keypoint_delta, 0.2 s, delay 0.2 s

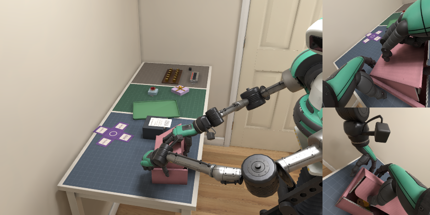R 48 753 904, -27 96 0, -96 -27 4, 67, tips 15 5 124, 24 88 125, 6 87 125, -10 40 66, -21 39 59. L -26 812 863, 21 95 22, 71 1 -71, 86, tips 15 4 125, 23 -98 125, 6 -97 125, -10 -40 66, -21 -39 59. Base. Camera 888, -1 51 86, 100 2 0

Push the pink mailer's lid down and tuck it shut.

R522520500516501499499503499t500497501i500505500m500506500r500499501l500500500 L500500500497501503504501497t500500500i501504501m500500500r500500500l500500500
